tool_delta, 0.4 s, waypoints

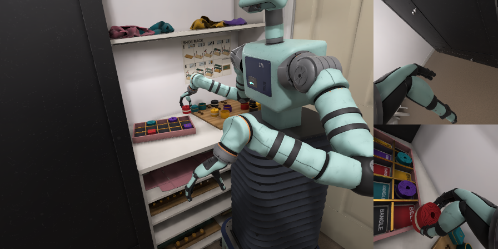R -47 479 1395, 0 100 1, -79 0 62, 51, tips 12 7 105, 18 71 105, 3 70 105. L 16 428 508, 0 100 0, 97 0 24, 81, tips 13 10 103, 18 -89 104, 3 -90 105. Base. Camera 590, -4 40 92, 100 9 0

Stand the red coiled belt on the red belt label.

R532504512500501494486t502525496i499483498m500491498 L500500500500500500500 B500500500
